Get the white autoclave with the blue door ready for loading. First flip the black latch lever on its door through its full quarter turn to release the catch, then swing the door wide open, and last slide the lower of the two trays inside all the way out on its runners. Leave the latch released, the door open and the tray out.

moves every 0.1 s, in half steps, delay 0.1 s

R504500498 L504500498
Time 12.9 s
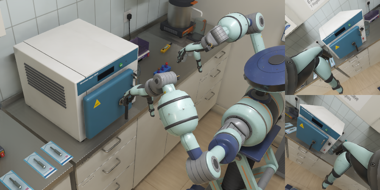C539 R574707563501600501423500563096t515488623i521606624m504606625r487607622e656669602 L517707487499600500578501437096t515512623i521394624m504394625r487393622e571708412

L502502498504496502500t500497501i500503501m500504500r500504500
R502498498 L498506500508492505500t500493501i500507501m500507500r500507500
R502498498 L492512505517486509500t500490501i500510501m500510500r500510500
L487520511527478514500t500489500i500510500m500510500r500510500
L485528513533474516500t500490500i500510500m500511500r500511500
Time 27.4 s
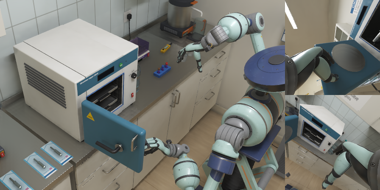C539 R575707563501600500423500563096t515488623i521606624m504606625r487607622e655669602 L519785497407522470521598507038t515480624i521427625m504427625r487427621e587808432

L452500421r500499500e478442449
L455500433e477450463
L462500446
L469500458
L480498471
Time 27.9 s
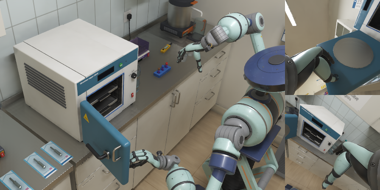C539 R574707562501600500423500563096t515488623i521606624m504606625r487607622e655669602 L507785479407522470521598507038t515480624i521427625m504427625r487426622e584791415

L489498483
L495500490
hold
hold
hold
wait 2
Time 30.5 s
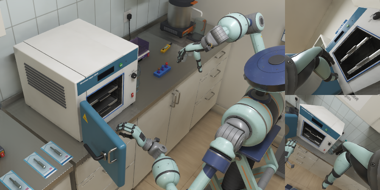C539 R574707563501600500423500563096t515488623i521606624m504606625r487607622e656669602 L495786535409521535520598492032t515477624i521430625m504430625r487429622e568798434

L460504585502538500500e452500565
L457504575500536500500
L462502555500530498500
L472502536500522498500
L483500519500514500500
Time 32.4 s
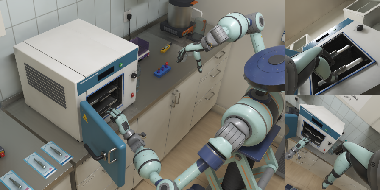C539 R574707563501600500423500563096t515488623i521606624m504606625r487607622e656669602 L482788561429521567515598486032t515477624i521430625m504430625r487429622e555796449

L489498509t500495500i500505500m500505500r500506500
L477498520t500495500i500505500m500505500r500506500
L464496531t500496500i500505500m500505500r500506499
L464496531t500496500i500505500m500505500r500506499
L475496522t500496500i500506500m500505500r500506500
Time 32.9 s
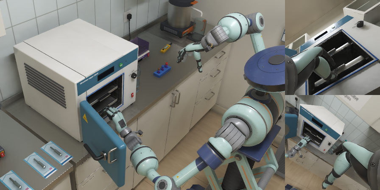C539 R574707562501600500423500563096t515488623i521606624m504606625r487607622e656669602 L477787566429521567515598486020t515471624i521436626m504435625r487436622e553796455

L491498511t500496500i500506500m500505500r500505500
L500496502t500496500i500506500m500505500r500505500
Lt499496500i500506500m500505500r500505500
Lt499496500i500506500m500505500r500505500
L502498498t500495500i500502499m500505500r500504500
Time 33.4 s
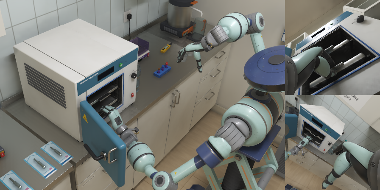C539 R574707562501600500423500563096t515488623i521606624m504606625r487607622e656669602 L473787569429521567515598486006t515465624i521444626m504443626r487445622e551796460

Lt501495498i500505498m500502499r500501499
Lt502484494i499510496m500504498r501503499
Lt503474488i499516493m500507495r501505498
Lt503472487i498518492m500508495r501505498
Lt503472487i498518492m500508496
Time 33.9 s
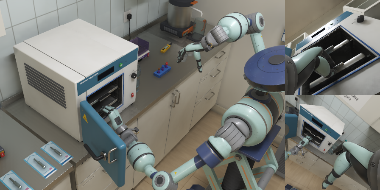C539 R574707563501600500423500563096t515488623i521606624m504606625r487607622e656669602 L473787569429521567515598486001t515463624i522446626m504446625r487447622e551796460

hold
L510500495
L515498487
L530498474
L549498458
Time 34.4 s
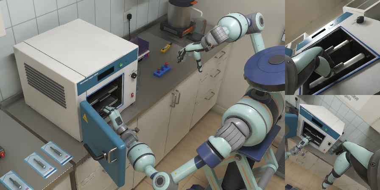C539 R574707563501600500423500563096t515488623i521606624m504606625r487607622e656669602 L474787569429521567515598486001t515463624i519447625m503446625r488447622e552796459

L565498447
L572498439
L576498437
L576498437e520480440
L574496437
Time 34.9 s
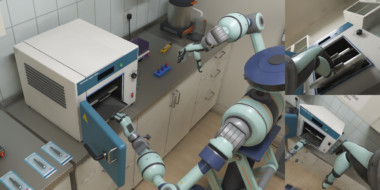C539 R575707563501600500423500563096t515488623i521606624m504606625r487607622e656669602 L490787556429521567515598485001t515463624i519447625m503446625r488447622e559795441

L574496437
L572496439
L566496443
L557496450
L549496456
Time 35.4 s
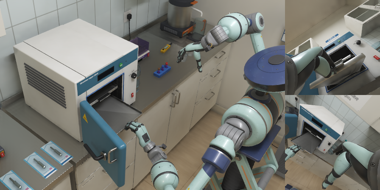C539 R574707563501600500423500563096t515488623i521606624m504606625r487607622e656669602 L510787540429521568515598485001t515463624i519447625m503447625r488447621e565784423

L540496463
L532494468
L524494474
L517496481
L509496487t502471486m501506497
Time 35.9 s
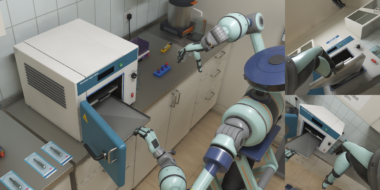C539 R574707563501600500423500563096t515488623i521606624m504606625r487607622e655669602 L520787532430521568515598485001t515463624i519448625m503447625r488448621e566775416

hold
hold
hold
Lt500485495i501509497m500503499r500502499
L507494489t499500500i500501500m499500500r500501500
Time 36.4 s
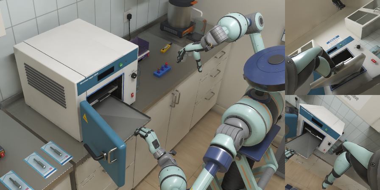C539 R574707563501600500423500563096t515488623i521606624m504606625r487607622e656669602 L520787532429521568515598485001t516463624i519448625m504447625r488448621e566775416

Lt500501500i499500500m500499500r500499500
L505494492i499499500
L508494493t500499499m501499499r500498500
L509496491t500499499i500498500m500498500r500498500
L517498485t500502499i500495499m500494500r500495500
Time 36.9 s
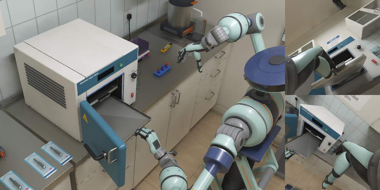C539 R575707562501600500423500563096t515488623i521606624m504606625r487607622e656669602 L521787531429521568515598486006t515467625i519446626m504446625r488446621e566774416

L527496478t500505499i501490500m500491501r500492500
L538496469t500509500i501487500m500489501r500492500
L544498463t500510500i502487500m500489500r500491500e493470490
L551496456t500510500i501489500m500489500r500490500
L555494454t500506500i501493500r500490500
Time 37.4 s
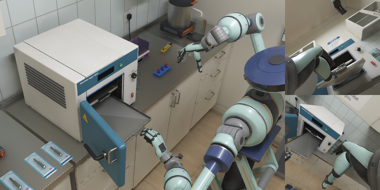C539 R575707562501600500423500563096t515488623i521606624m504606625r487607622e655669602 L528786525429521568515598485027t515475624i520433625m504433625r488436621e565765413

L551492456r500492500
L545490461
L538490469
L530492476
L521494483t500499500
